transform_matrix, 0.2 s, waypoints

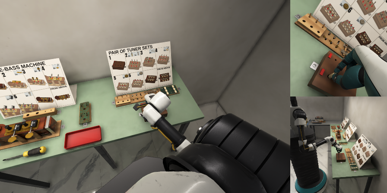R 382 -340 82, 0 0 -100, 92 -39 0, 0, tips 15 39 124, 16 55 126, 6 44 67, -10 41 59, -22 40 53. Base. Head -38 52. Camera 49 -51 747, 49 -38 -78, -62 -79 0
matrix: 0.388 0.922 0.003 0.382 0.922 -0.388 -0.001 -0.340 0.000 0.003 -1.000 0.082; gripper: 0.000; thumb: 0.015 0.039 0.124; index: 0.016 0.055 0.126; middle: 0.006 0.044 0.067; ring: -0.010 0.041 0.059; little: -0.022 0.040 0.053
base: 0.000 0.000 0.000
head: -0.666 0.899

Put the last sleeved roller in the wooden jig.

matrix: 0.388 0.922 0.002 0.384 0.922 -0.388 -0.002 -0.340 -0.001 0.002 -1.000 0.082; thumb: 0.015 0.045 0.123; index: 0.017 0.049 0.124; ring: -0.010 0.042 0.059; little: -0.021 0.040 0.053
